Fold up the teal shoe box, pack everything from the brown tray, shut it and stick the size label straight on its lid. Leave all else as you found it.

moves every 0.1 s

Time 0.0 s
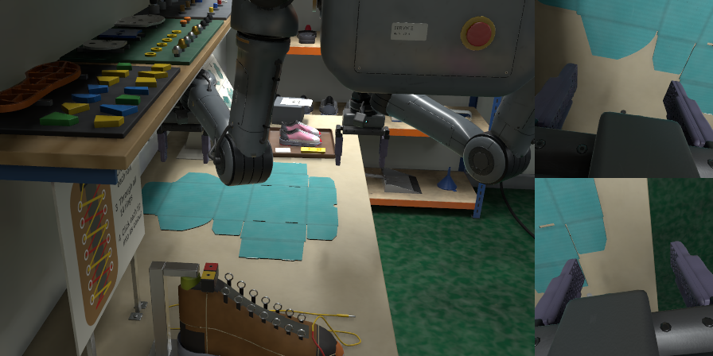C524 R558643582500600500600500492094e609606509 L452644588500600500600500492094e490609509

R500500500500500500460 L500500500500500500460
R512505507501500500460 L513505507501500500460
R530514517502500500460 L534513518502500500460
R543519523503500500500 L548518526503500500460
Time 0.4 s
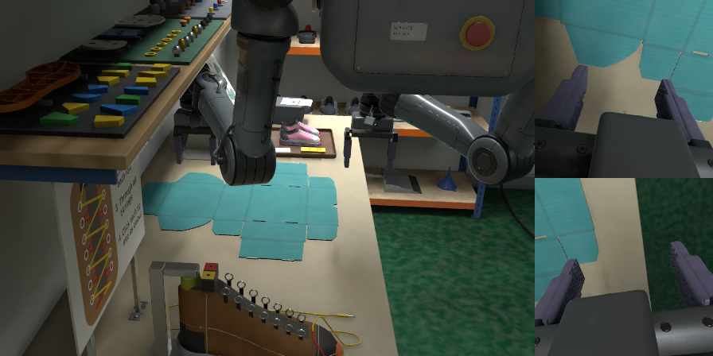C524 R567647587500600502600500492090e612607509 L462647593500600502600500492067e492609509

R545519525503500500500 L550519527503500500460
R542519525503500499460 L548519526503500499460
R543519525503500499460 L548518527503500499460
R544519525504500500460 L549518527504500500460
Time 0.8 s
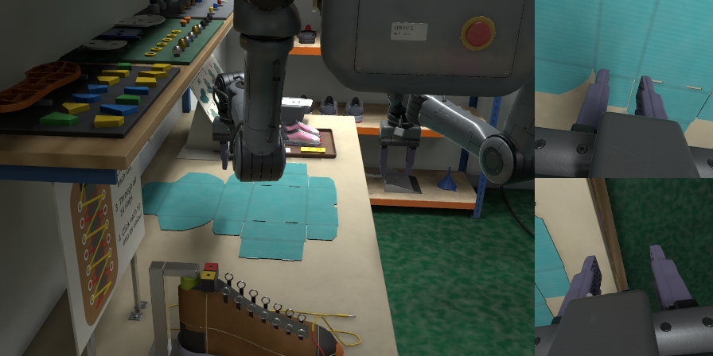C524 R587655598500600506600500492050e617607510 L483656605500600506600500492024e497609512

R544519525504500500460 L549518527504500500469
R544519525503500499460 L549519526503500499500
R543519526503500499472 L549518527503500499500
R543519525504500500500 L549518527504500499500
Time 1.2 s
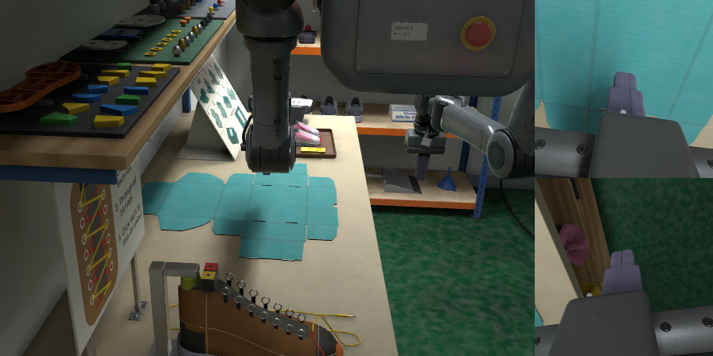C524 R606664609501599511600500492000e622607513 L505664617501599511600500492000e503608520

R543519524504500500500 L549518526504500500500
R532514518 L536513518
R514505508 L515504509
L500500501
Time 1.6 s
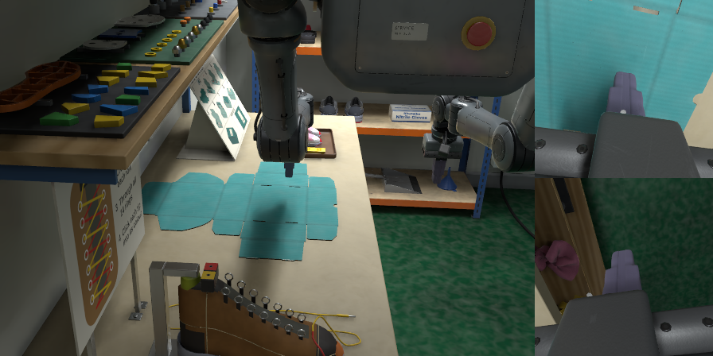C524 R617668615501599514600500492000e625605518 L517668623500599513600501492000e509605527

R498501498
hold
R500497501 L501497501
R499490500e501491500 L500490500e502491500
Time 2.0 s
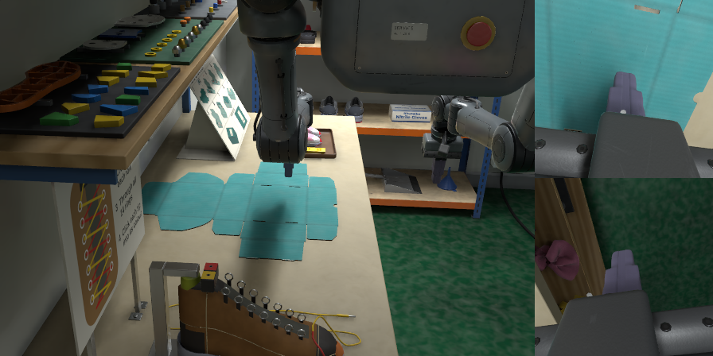C524 R617668615501599514600500492000e625605518 L517668623501599514600500492000e509605527

R499482500e501482500 L499483500e502482499
R501479500e500478500 L500479501e501478499
R500481500e500479500 L500481500e501479499
R499487499e500484500 L500487499e501484499
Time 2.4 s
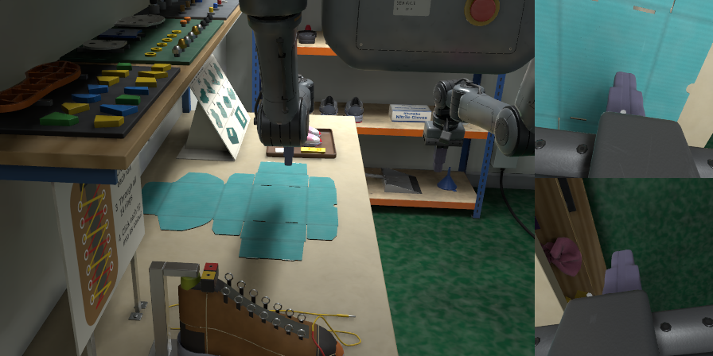C524 R617659615501599514600500492000e625597518 L517659623501599514600500492000e509597527

R500495500
hold
hold
hold
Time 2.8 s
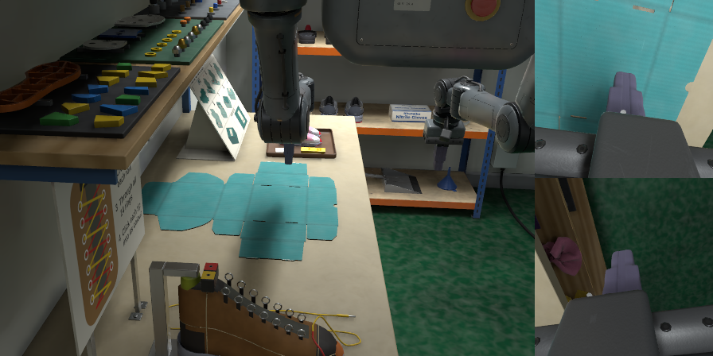C524 R617658615501599514600500492000e625595518 L517658623501599514600500492000e509595527

hold
B500499501
B501497504
B503493511
B506488518
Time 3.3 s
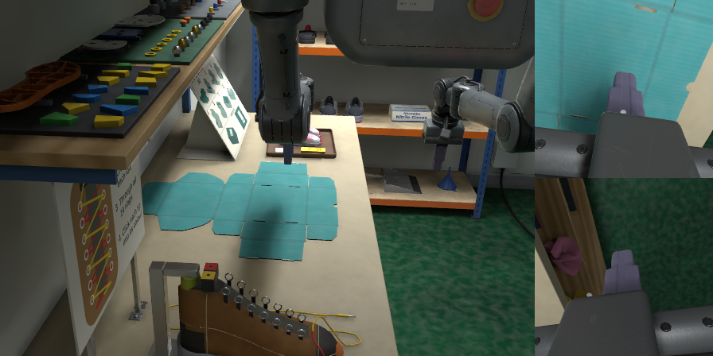C524 R616659616501599514600500494000e626595519 L516658622501599514600500493000e510595526

B508484525
B511479531
B513475538
B514471544
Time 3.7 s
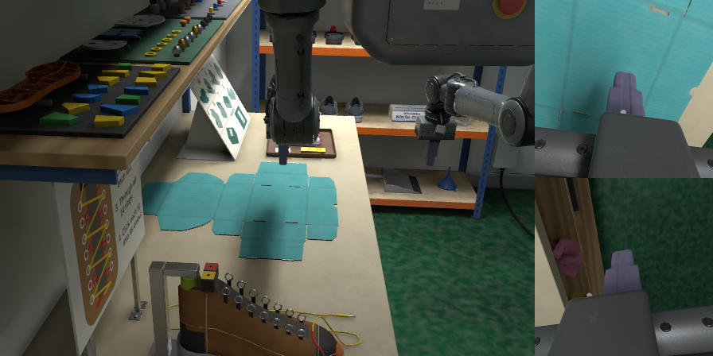C524 R613659624500599514600500503000e631595529 L513658622499599514600500503000e515595525

B516468549
L500500500 B519465555
B521462560
B522458565
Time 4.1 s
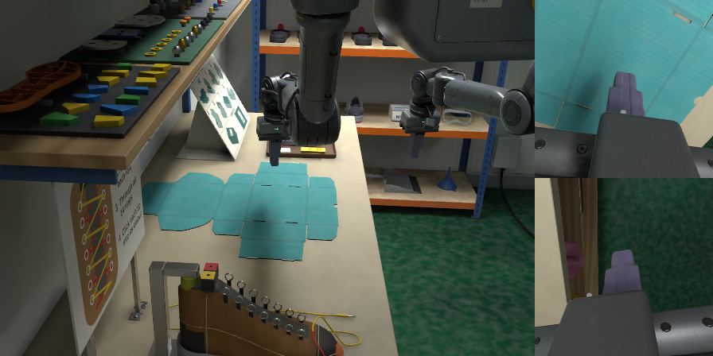C524 R604658638497599513598500520000e639595547 L506658619497599513598500520000e525595524

B523456568
B525454572
B526452575
B527450578
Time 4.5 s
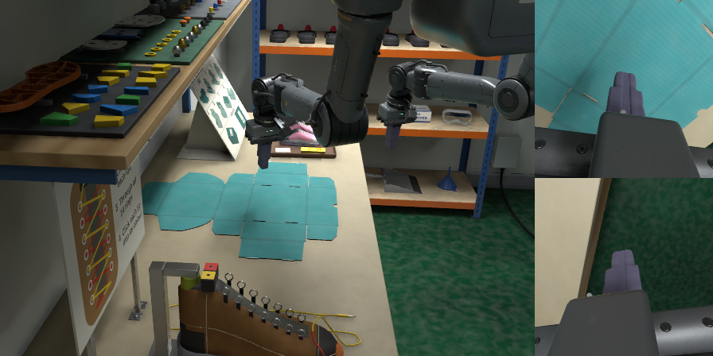C524 R590658654495599512591500541000e644595573 L499658614494599512591500541000e538595525

B528449580
B529448581
B529448582
B529448582
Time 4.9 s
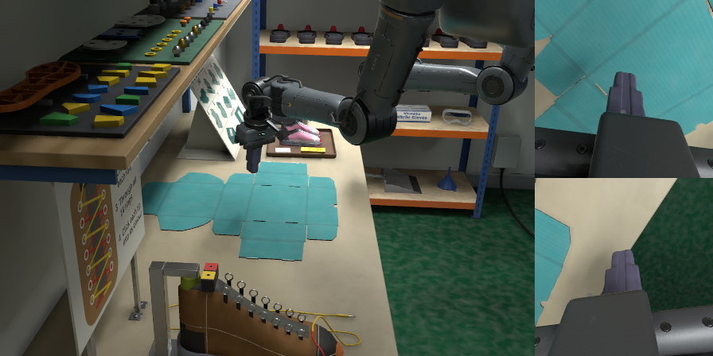C524 R570658668492599511578500562000e642595603 L492658606491599511578500562000e552595530

L500500500500500500500 B529448582
B529448581
B528449580
L499500500 B527450578
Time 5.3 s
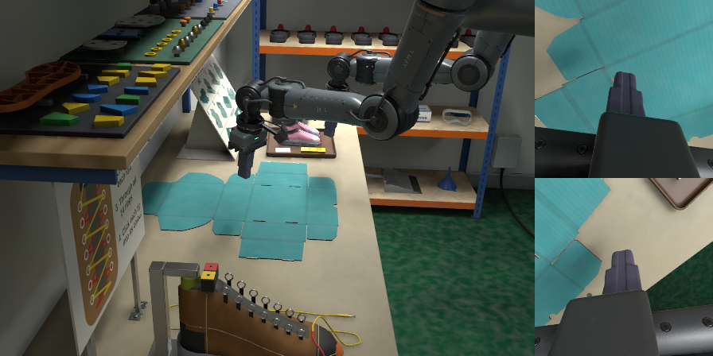C524 R547658676489599508560500580000e633595631 L487658597489599509560500580000e564595538

B526452576
B525454572
B524456568
B522458565
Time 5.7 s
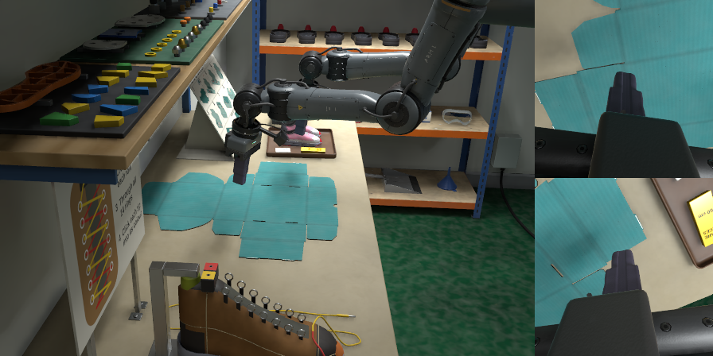C524 R525658679488599506541500591000e619595654 L485658587487599506541500591000e573595548

B520461560
B518465555
B517468550
B515471544
